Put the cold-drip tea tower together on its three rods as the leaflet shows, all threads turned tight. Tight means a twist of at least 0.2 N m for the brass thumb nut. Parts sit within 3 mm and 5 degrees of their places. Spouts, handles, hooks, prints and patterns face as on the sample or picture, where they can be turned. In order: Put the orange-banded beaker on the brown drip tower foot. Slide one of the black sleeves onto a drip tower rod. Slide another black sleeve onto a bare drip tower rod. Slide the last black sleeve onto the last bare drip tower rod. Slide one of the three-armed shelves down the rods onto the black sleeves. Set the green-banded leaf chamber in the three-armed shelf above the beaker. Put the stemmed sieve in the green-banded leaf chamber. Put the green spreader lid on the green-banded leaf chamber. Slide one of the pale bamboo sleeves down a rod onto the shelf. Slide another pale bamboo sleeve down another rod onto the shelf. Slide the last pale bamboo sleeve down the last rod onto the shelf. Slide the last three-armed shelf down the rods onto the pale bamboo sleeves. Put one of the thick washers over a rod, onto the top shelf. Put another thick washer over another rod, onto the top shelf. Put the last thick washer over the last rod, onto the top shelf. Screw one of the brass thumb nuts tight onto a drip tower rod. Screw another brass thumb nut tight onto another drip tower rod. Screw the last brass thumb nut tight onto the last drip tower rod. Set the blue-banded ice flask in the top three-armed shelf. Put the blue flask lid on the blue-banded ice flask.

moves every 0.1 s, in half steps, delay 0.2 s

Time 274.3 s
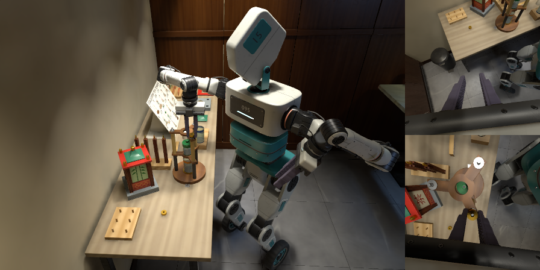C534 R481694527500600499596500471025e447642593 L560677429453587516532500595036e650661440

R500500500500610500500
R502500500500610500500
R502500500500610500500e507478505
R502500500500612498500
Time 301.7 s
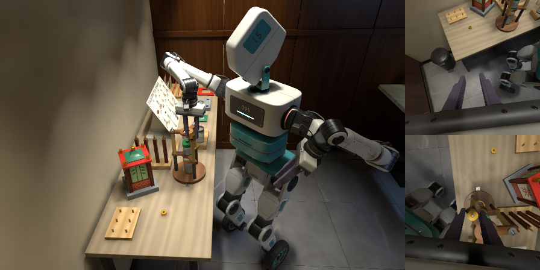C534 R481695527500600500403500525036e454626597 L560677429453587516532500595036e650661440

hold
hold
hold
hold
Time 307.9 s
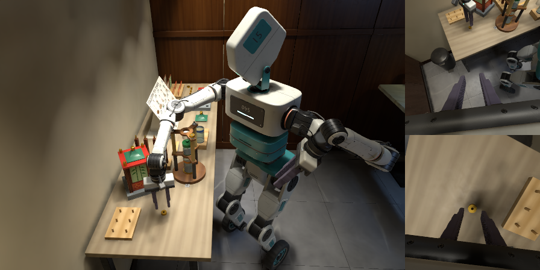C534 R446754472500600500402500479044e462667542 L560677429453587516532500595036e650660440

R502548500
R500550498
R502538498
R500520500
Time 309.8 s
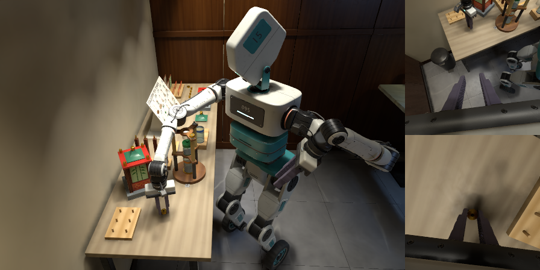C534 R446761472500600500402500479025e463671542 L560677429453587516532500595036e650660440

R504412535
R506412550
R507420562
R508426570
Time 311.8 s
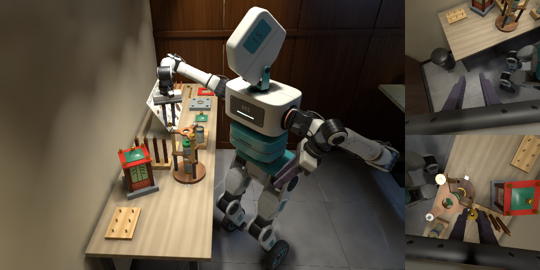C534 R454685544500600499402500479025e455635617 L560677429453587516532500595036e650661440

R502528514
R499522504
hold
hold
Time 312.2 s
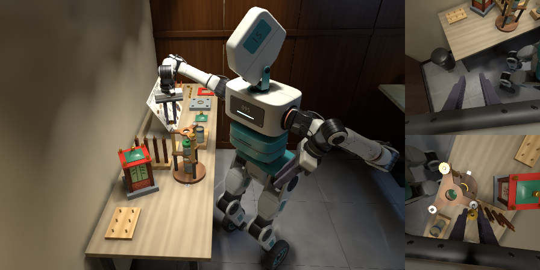C534 R454689548500600500402500479025e455638621 L560677429453587516532500595036e650660440

hold
R500500498
R501500494
R502502490
R504502489
R504502490
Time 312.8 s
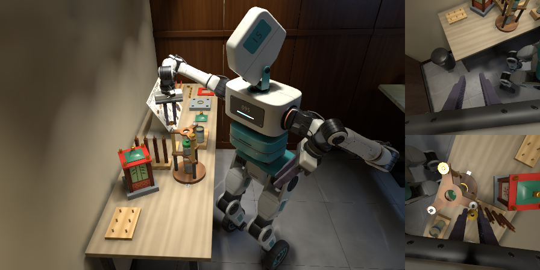C534 R455689547500600500402500479025e455638620 L560677429453587516532500595036e650660440

R502504490
R501504492
R501506494
R501508496
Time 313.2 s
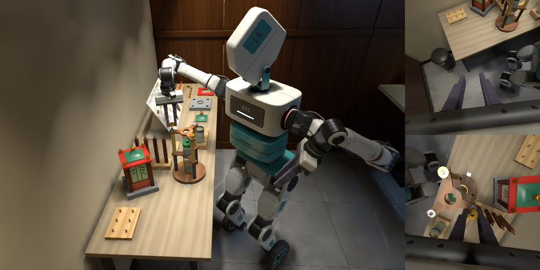C534 R455690545500600500402500479025e454637618 L560677429453587516532500595036e650660440

R500510498
R500510500
R500510502
R500514502
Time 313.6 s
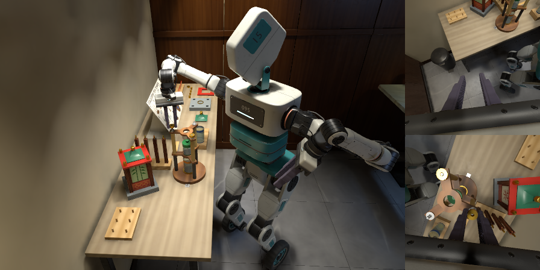C534 R455691544500600500402500479025e454637618 L560677429453587516532500595036e650660440

R500500500500500500500
hold
hold
hold
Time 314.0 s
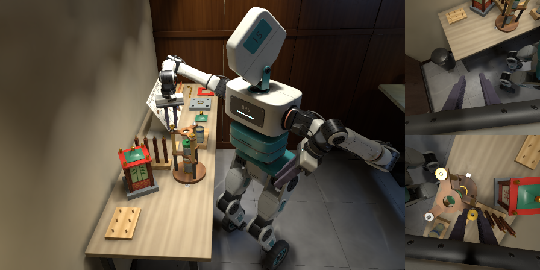C534 R455692544500600500402500480024e454638618 L560677429453587516532500595036e650661440

hold
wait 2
R500498500
R500496500
R500494502
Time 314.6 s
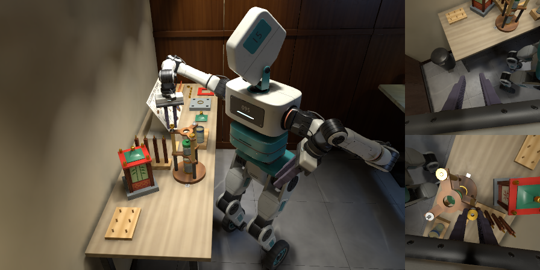C534 R455691544500600500402500480024e454638618 L560677429453587516532500595036e650660440

hold
R500504502
R500508502
R500510500
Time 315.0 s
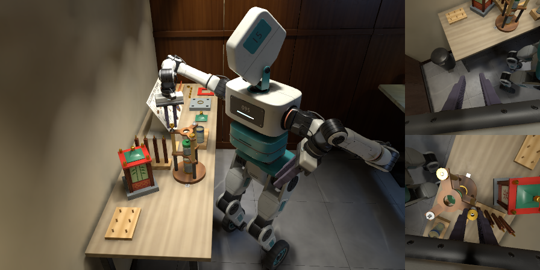C534 R455691544500600500402500479024e454638618 L560677429453587516532500595036e650660440

R500512500
R500500500
hold
hold
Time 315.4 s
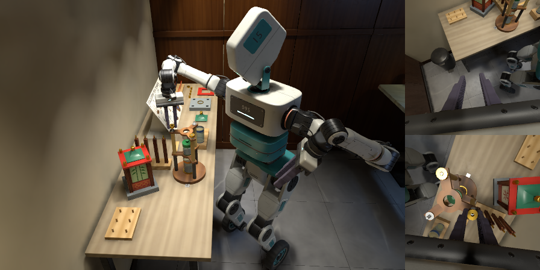C534 R455692544500600499402500480024e454638618 L560677429453587516532500595036e650661440

hold
hold
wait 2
R500498500
R500496500
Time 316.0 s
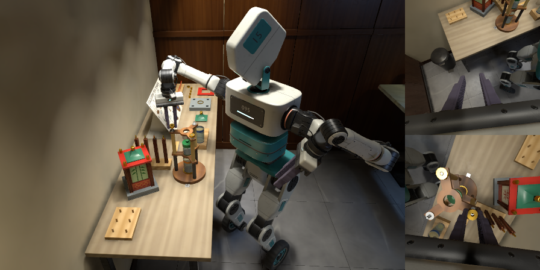C534 R455691544500600500402500480024e454638618 L560677429453587516532500595036e650660440

R500496500
R498498500
R498504500
R500508500
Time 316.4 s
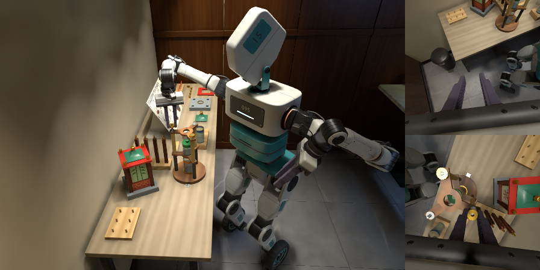C534 R455691544500600500402500479024e454638618 L560677429453587516532500595036e650660440

R500510500
R500514500
R500500500
hold
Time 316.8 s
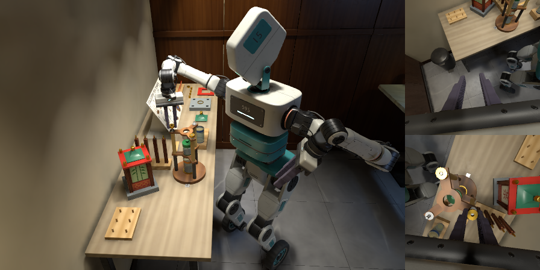C534 R455691544499600499402499480024e454638618 L560677429453587516532500595036e650660440

hold
hold
hold
hold
R500498500
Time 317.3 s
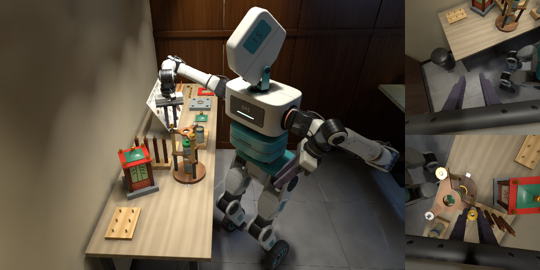C534 R455691544500600500402500479024e454638618 L560677429453587516532500595036e650661440

hold
hold
R500500500
hold
hold
R500502500
R500506500
R500506500
R500508500
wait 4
R500508502
R502508502
R502506500
hold
R502508498
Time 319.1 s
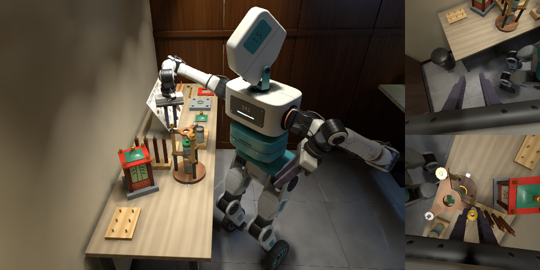C534 R455691544499600499402499480024e454638618 L560677429453587516532500595036e650661440

R500504502
R500502502
R500504502
R500506502
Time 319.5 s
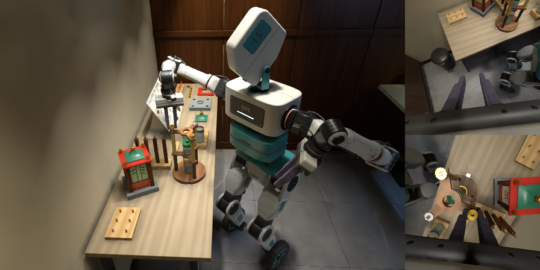C534 R455692544500600499402500480024e454639618 L560677429453587516532500595036e650661440

R500508500
R500508500
R500508500
hold
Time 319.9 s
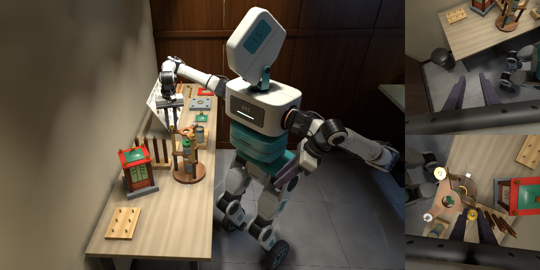C534 R455694544500600499402500480024e453639618 L560677429453587516532500595036e650660440

R500510500
R500510500500500498500
R500508500
R500508500498500500500
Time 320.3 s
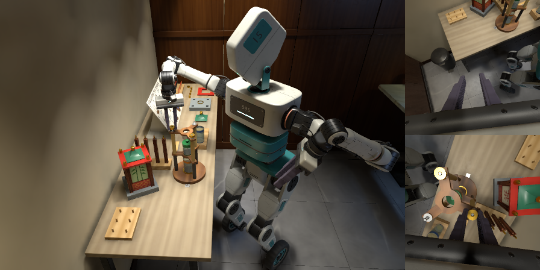C534 R455694544500600499402499480024e453639619 L560677429453587516532500595036e650660440

hold
R500506500
R500500500
hold
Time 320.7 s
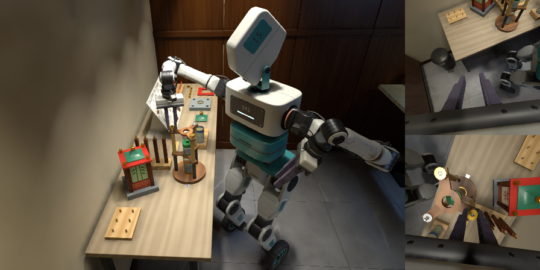C534 R455694544500600497402499480024e454640620 L560677429453587516532500595036e650661440

hold
hold
hold
R498500500500546500504
R498500500500592500500
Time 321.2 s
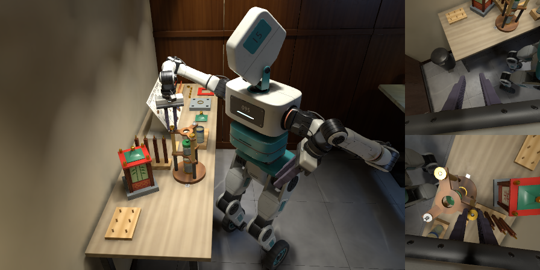C534 R455694544500600498402499480024e454640619 L560677429453587516532500595036e650660440

R498500500500610500500e504486499
R498500500500610500500
R498500502502610500500
R498500502502610500500
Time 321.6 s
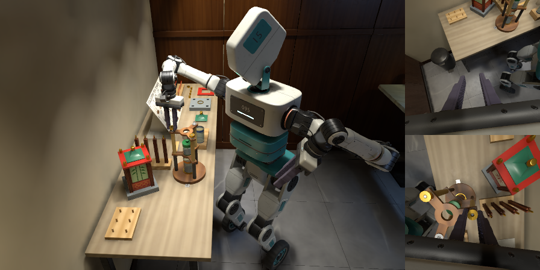C534 R455694544499600498415500552024e454638619 L560677429453587516532500595036e650660440

R498500502500610502500e507484497
R500502502500610502500
R500502502502612500500
R500502502502612498500e505484495
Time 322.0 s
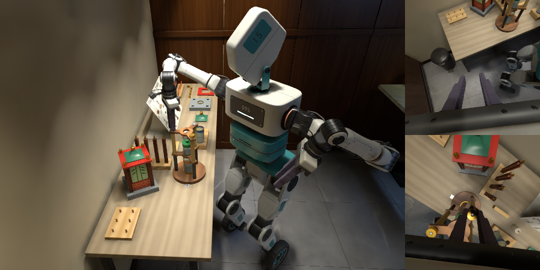C534 R455694544498600500481500598024e455635619 L560677429453587516532500595036e650661440

R500502502500610500500
R500502502500610500500
R500502502500610500500e506484499
R500502502500602500512
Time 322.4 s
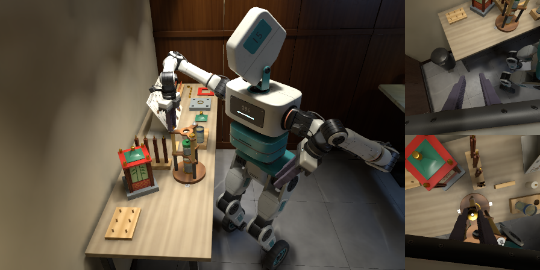C534 R455694544499600501560500580024e456632618 L560677429453587516532500595036e650661440

R500502502500564500500
hold
R500502502500504500500
hold
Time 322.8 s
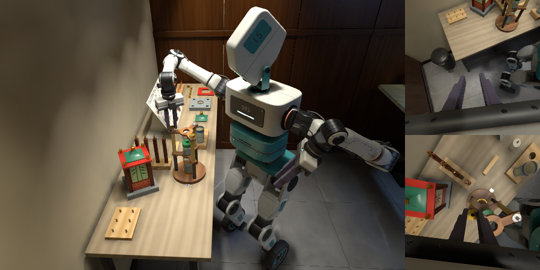C534 R455694544500600502591500542028e457630618 L560677429453587516532500595036e650660440

hold
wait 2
R500500500500452500500
R500500500500406500500
R500500500502392500500e494510497
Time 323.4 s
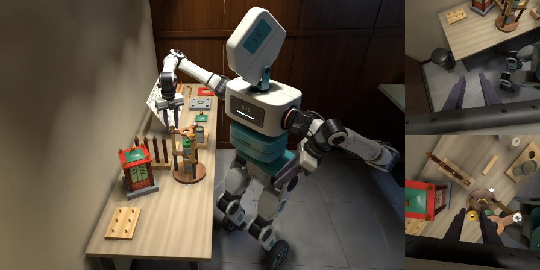C534 R455694544499600502589500545036e457631618 L560677429453587516532500595036e650660440

R498500500502390500500
R500500498500390500500
R500500498500390500500e496512501
R500500500500390500500
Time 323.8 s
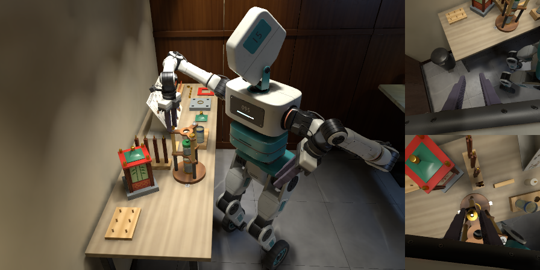C534 R455694544498600501528499596036e455634618 L560677429453587516532500595036e650660440

R500500500500390500500e497512506
R498500500500390500500
R500500498500388500500
R500502500500390498500e498510502
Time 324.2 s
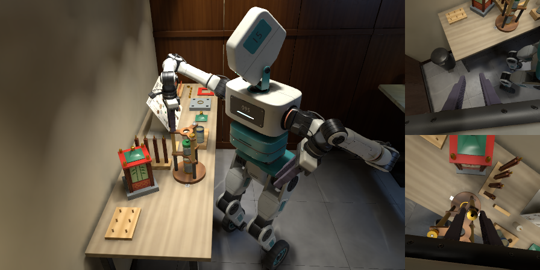C534 R455694544498600500448499585036e455637619 L560677429453587516532500595036e650660440

R500500500500390500500
R500498500500390500500
R502500500500390500500e498506500
R500502500500390500500
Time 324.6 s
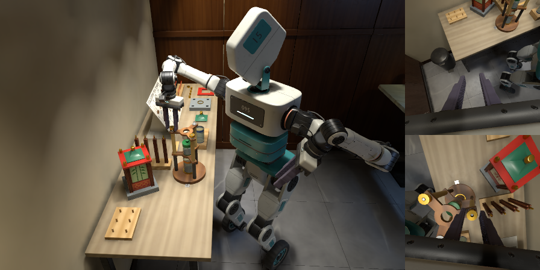C534 R455694544499600498402499518036e454640619 L560677429453587516532500595036e650661440

R500500500500388500500
R500500500500390500500
R500500500500390500500e497506495
R500500500500390500500
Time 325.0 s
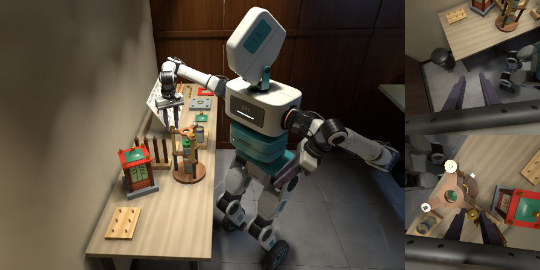C534 R455694544500600498421499439036e453642619 L560677429453587516532500595036e650660440

R502500500500390500500
R502500500500390500500e497502493
R500500500500396500500
R500500500500434500500
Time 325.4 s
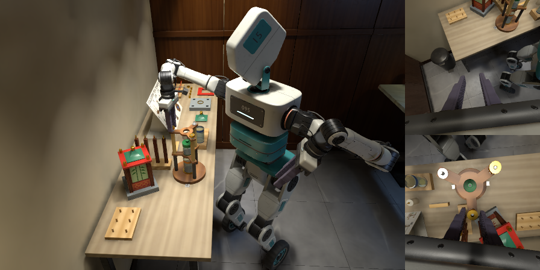C534 R455694544502600499491499400036e452643618 L560677429453587516532500595036e650661440

hold
hold
R500500500500500500483
hold
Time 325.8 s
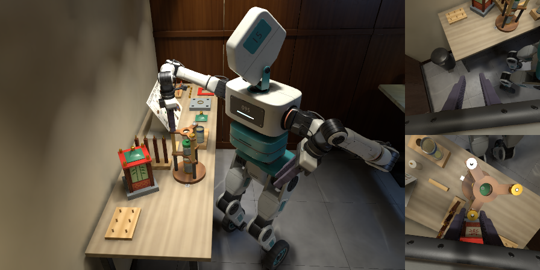C534 R455694544502600500530499405036e452643618 L560677429453587516532500595036e650660440

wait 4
R500500500500500500493
hold
hold
R500500500500548500500
R500500500500594500500
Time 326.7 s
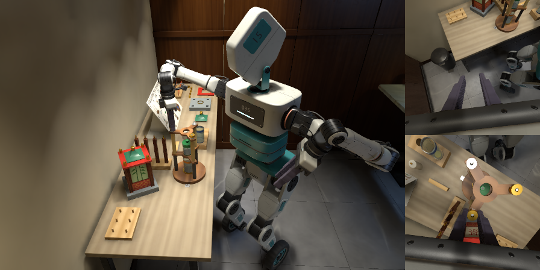C534 R455694544502600500530499405025e452643618 L560677429453587516532500595036e650660440

R500500500500608500500e505490505
R500500500502610500500
R498500500500610500500
R498500500500610500500
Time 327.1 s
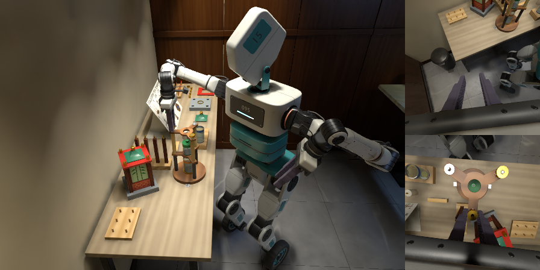C534 R455694544502600498466499406025e453642619 L560677429453587516532500595036e650660440

R498500500500610500500e506488503
R498500500500610500500
R498500500500612500500
R498500502500612500500e504488501
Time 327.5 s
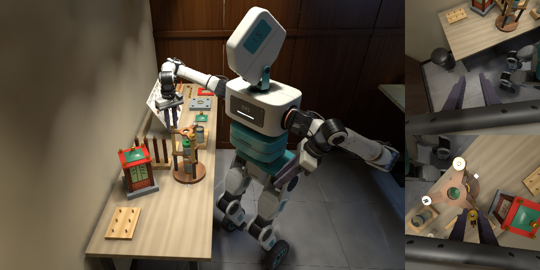C534 R455694544500600498408499462025e453640619 L560677429453587516532500595036e650661440

R498500502500610500500
R498500502500610500500
R500500502500610500500e505488497
R500500502500612500500
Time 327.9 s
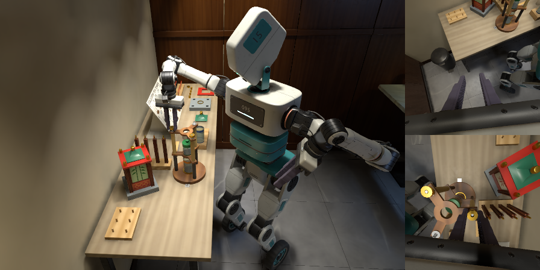C534 R455694544499600498410500543025e454638619 L560677429453587516532500595036e650660440

R500500502500612500500
R500500502500610500500e505484495
R500500502500610500500
R500500502500610500500
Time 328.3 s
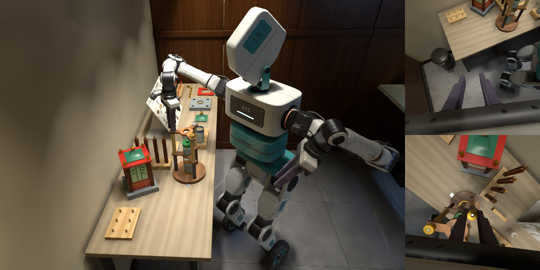C534 R455694544498600500471500596025e455635619 L560677429453587516532500595036e650660440

R500500502500610500504e507484497
R500500502500612500500
R500500502500612500500
R500500502502602500511e507484497
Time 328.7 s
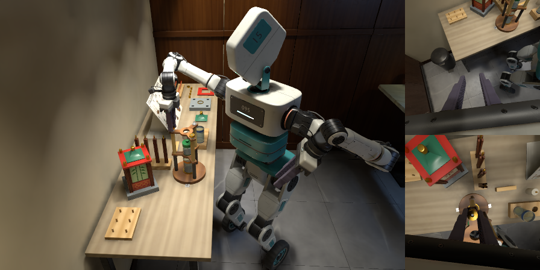C534 R455694544499600501551500586025e456632618 L560677429453587516532500595036e650661440

R500500500502564500500
hold
hold
hold
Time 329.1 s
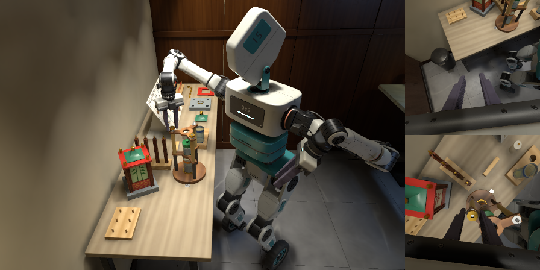C534 R455694544499600502591499542036e457630618 L560677429453587516532500595036e650661440

R500500500498454500500
R500500500500408500500
R500500502500390500500
R500500500500390500500e495510503
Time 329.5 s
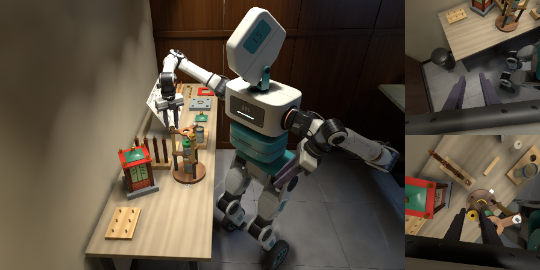C534 R455694544499600502579500562036e456632618 L560677429453587516532500595036e650661440

R500500500500390500500
R500500500500390500500
R500502500500390500500
R498500500500390500500e500506502
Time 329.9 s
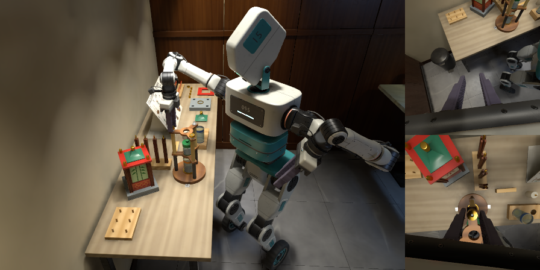C534 R455694544498600501507500600036e455635619 L560677429453587516532500595036e650660440

R500500498500390500500
R500498498500390500500
R500500500500388500500
R500502500500388500500
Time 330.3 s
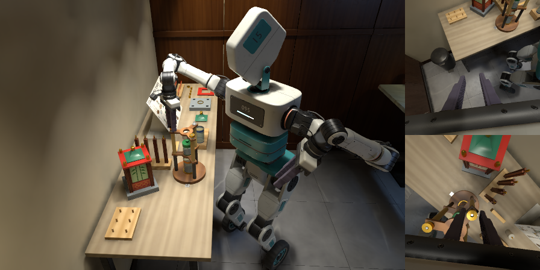C534 R455694544498600499431499573036e454637619 L560677429453587516532500595036e650660440

R500502500500390500500e498508502
R500500500500390500500
R500498500500390500500
R500500500500390500500
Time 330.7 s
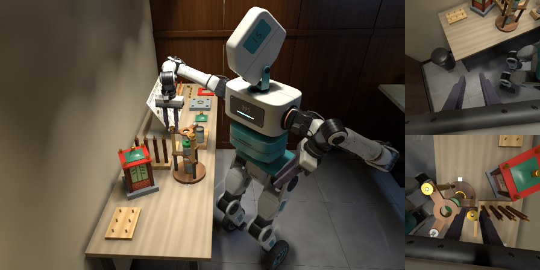C534 R455694544499600498400499498036e454640620 L560677429453587516532500595036e650660440

R500500500500390500500e498504498
R502500500500390500500
R502500500500390500500
R500500500500390500500
